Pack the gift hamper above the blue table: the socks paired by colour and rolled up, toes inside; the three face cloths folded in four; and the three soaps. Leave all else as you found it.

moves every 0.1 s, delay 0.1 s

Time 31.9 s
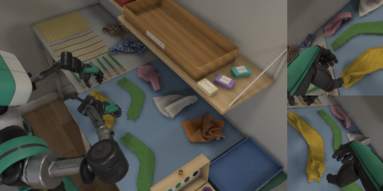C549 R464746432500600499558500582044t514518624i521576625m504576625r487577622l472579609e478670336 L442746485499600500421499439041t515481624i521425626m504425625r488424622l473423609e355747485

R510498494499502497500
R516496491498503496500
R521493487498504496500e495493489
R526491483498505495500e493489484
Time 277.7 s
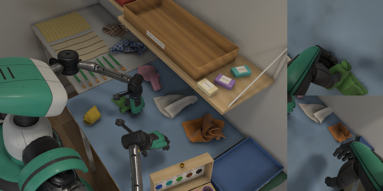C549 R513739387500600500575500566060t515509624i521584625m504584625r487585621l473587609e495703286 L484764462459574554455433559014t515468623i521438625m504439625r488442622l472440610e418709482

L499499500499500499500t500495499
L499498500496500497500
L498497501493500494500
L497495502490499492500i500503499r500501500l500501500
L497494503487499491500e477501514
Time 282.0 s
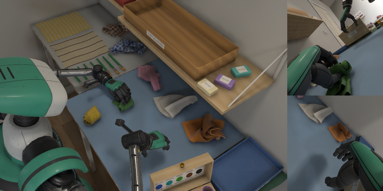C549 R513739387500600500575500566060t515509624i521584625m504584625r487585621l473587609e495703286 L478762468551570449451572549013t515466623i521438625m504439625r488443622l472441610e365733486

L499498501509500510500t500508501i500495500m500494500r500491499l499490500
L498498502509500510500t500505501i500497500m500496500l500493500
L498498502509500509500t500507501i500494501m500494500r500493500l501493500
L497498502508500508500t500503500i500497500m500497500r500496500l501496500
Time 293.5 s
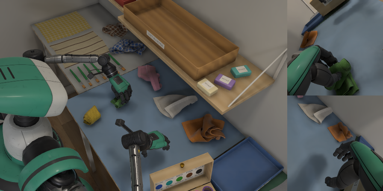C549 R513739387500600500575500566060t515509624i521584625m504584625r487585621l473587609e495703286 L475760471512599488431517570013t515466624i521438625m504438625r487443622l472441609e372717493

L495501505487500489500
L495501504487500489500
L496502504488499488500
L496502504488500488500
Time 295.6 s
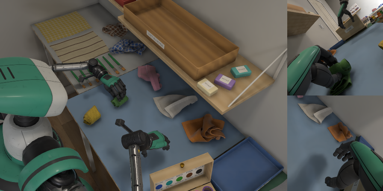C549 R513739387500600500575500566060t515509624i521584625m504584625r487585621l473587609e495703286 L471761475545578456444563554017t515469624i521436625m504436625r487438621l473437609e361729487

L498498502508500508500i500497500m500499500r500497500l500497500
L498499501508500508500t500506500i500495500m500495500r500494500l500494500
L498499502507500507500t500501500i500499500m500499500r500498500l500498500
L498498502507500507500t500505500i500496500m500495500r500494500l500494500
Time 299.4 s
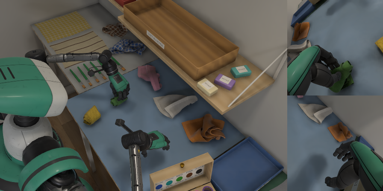C549 R513739387500600500575500566060t515509624i521584625m504584625r487585621l473587609e495703286 L471759475498600503429496571009t515465623i521442625m504441625r487445622l472442610e375718493

L498501502489500490500t500499500
L498500502489500490500t499500500i500501500
L499500502489500490500t500501500i500499500m501500500r500498500l500498500
L499500501489500490500t500502500i500497500m500497500r500494500l499494500
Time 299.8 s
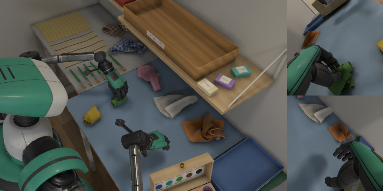C549 R513739387500600500575500566060t515509624i521584625m504584625r487585621l473587609e495703286 L471759475513598487431518570010t515466624i521442625m504441625r487445622l473443610e368720492

L499500501489500489500t500504500i500495500m500495500r500491500l500492500
L498499501490500490500t500503501
L499499501494499494500t500504501i500497500m500497500r500495500l500495499
L501500499499499499500t500503500i500497500m500497500r500496500l500495499
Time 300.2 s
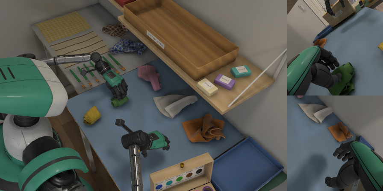C549 R513739387500600500575500566060t515509624i521584625m504584625r487585621l473587609e495703286 L471758475525593475434536566018t515469624i521437625m504437625r487437622l473436610e364721491

L503500497505500505500t500503500i500497500m500497500l500496500
L504500496509500510500t500503500r500498500e512492505
L504501496511500511500t500505500i500497500m500497500r500497500l500497500
L504501496511500511500t500505500r500497500
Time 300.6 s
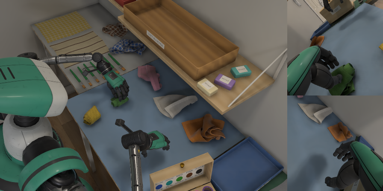C549 R513739387500600500575500566060t515509624i521584625m504584625r487585621l473587609e495704286 L472759474515598485431522569025t515474624i521433625m504433625r487433622l473431609e368720492

L503501496510499510500t500506500i500496500m500496500r500496500l500496500
L503501496509499509500t500505500r500497500
L503501496508500507500t500507500i500496500m500496500r500496500l500496500
L503501497508500507500t500503500i500497500m500497500r500497500l500497500
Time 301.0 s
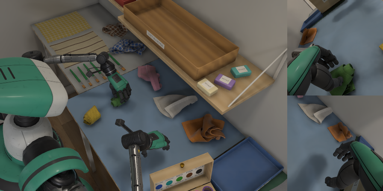C549 R513739387500600500575500566060t515509624i521584625m504584625r487585621l473587609e495704286 L473760473502600498428503570036t515480624i521429625m504429625r487428622l473426609e374719493

L503502497508500508500i500496500m500496500r500496500l500496500
L503503497509500509500t500501500i500496500m500496500r500496500l500496500
L504504497510500510500i500496500
L503504497511500510500t500502500m500497500r500497500l500497500
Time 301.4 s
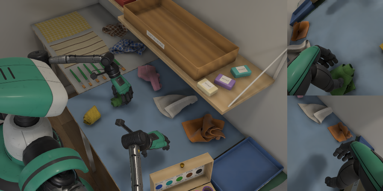C549 R513739387500600500575500566060t515509624i521584625m504584625r487585621l473587609e495704286 L474761472489599511429485569043t515482624i521424625m504424625r487424622l473422609e382718493

L503504497511500510500t500503500i500497500m500497500r500497500l500497500
L502504498511500510500t500503500
L502504498511500511500m500498500r500498500l500498500
L502504499510500510500
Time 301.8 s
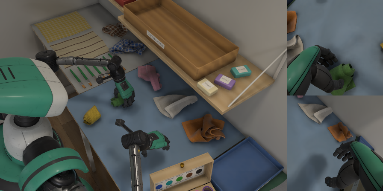C549 R513739387500600500575500566060t515509624i521584625m504584625r487585621l473587609e495704286 L474763472474593526433463565049t515485624i521421625m504421625r487421622l473418609e392717492

L501503499507500506500
hold
hold
hold
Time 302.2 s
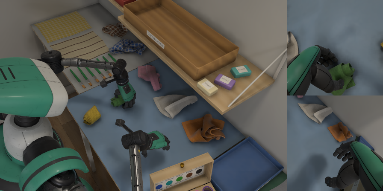C549 R513739387500600500575500566060t515509624i521584625m504584625r487585621l473587609e495704286 L475763472468590531435456562050t515486624i521421625m504420625r487420622l472418609e395717491

hold
hold
L499500500501500502500t500499500r500504500l500504500
L498500501502500503500t501494500i500502500m500501500r500506500l500506500
L498500501502500504500t500497500m500502500r500502500l500501500
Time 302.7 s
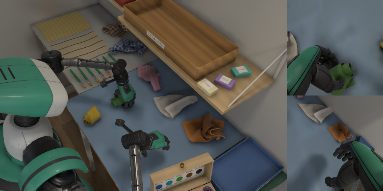C549 R513739387500600500575500566060t515509624i521584625m504584625r487585621l473587609e495704286 L474764472467589532436454562049t515485624i521421625m504420625r487422622l472420609e396717491

L498500502503499504500t500496500i500505500m500505500r500503500l500503500
L498500502504500504500t500497500m500505500e506494499
L499500501504500504500t500496500i500504500m500505500r500504500l500504500
L499500501505500504500t500496500i500504500m500505500l500503500
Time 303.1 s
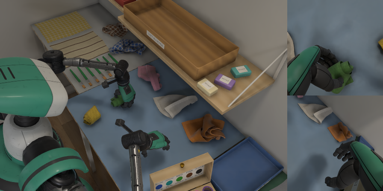C549 R513739387500600500575500566060t515509624i521584625m504584625r487585621l473587609e495703286 L473763473461585537439447559038t515480624i521427625m504426625r487427622l472425609e399715490

L498501501505500505500i500502500m500501500r500505500l500505500
L498501502506500506500t500494499i500503500m500502500r500505500l500505500
L498502502506500507500t500493499i500503500l500504500
L498501501507500507500m500502499r500503500l500503500
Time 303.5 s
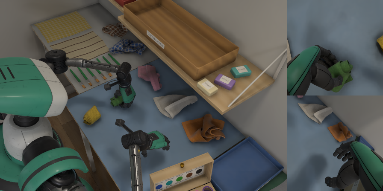C549 R513739387500600500575500566060t515509624i521584625m504584625r487585621l473587609e495703286 L472764474454578543444437554029t515474624i521430625m504430625r487432622l472430609e403714489

L498502501508500507500t500496500i500503500m500502500r500503500l500503500
L499502502505500505500t500497500i500503500
L499502502502500503500t500497499m500501500r500503500l500502500
Lt500496499i500503499m500501500r500503500l500503500
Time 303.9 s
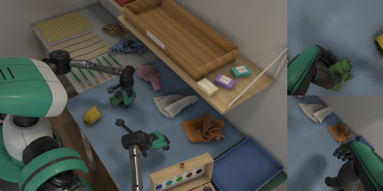C549 R513739387500600500575500566060t515509624i521584625m504584625r487585621l473587609e495703286 L472764474449571548449430550022t515471624i521433625m504434624r487435622l472433609e406713487

L499501501i500503499
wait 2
Lt500497500m500500501
Li500502500r500501500l500501500
Lm500501500
Lt500496499i500503500r500502500l500502500
Lm500502500
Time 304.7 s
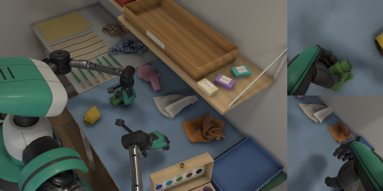C549 R513739387500600500575500566060t515509624i521584625m504584625r487585621l473587609e495703286 L472764474449571548449430549017t515468623i521436625m504436625r487439622l472438609e406714487

Li500503500
Lt500496499r500502500l500501500
Li500503499
Lt500495499i500503499l500501500
Lm500502500
hold
L500500500500500499500
L499499500498500497500i500503499r500501499l500501500
L498498501495500495500
